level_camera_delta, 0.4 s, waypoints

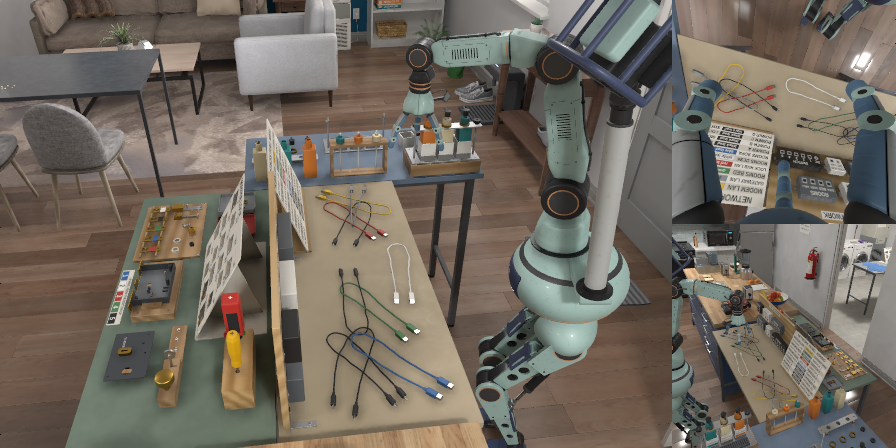R 222 739 1504, 0 100 0, -15 0 -99, 142, tips 0 -82 147, 71 41 147, -71 41 147. Base. Camera 1965, -1 57 82, 100 2 0

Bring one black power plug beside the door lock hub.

R500500500500500500500 B529523613
